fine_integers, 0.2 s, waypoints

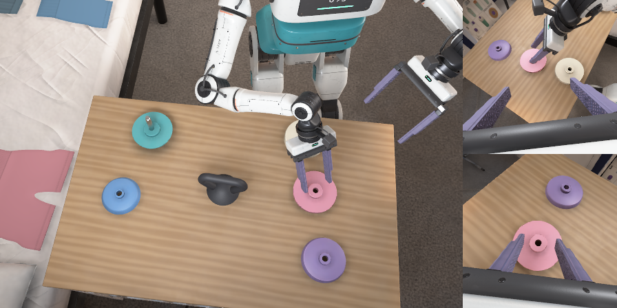R 569 -85 72, 54 16 -83, 28 -96 0, 66. L 465 89 241, 25 -52 -82, -90 -44 0, 128. Camera 920 -370 1229, -37 4 -93, 11 99 0
56906,-8539,7202,-28972,-4141,-8911,6615,46532,8869,24121,23089,-14425,7279,12800

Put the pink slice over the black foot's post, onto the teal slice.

57082,-8443,6703,-28972,-4137,-8911,6615,46520,8845,24134,23089,-14425,7279,12800
